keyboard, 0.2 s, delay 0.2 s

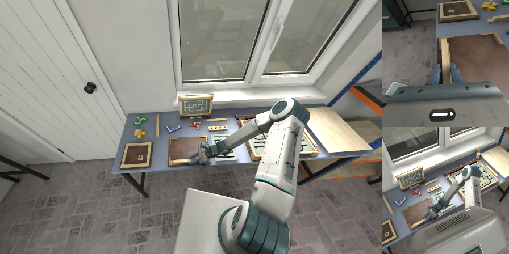R -1 800 390, -81 58 -6, -8 0 100, 26. Base. Camera 826, 0 78 63, 100 0 0

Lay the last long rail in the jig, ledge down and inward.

> a3 r17 w4 e1
